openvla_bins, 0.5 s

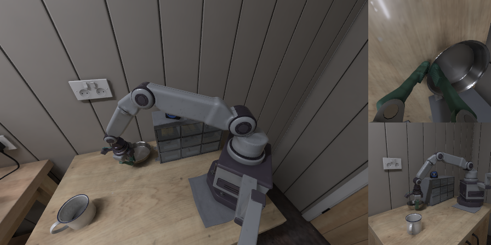R -276 203 640, 4 69 72, 21 -71 67, 4. Camera 565, 0 -82 -57

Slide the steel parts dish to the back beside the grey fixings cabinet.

125 121 139 128 128 128 0
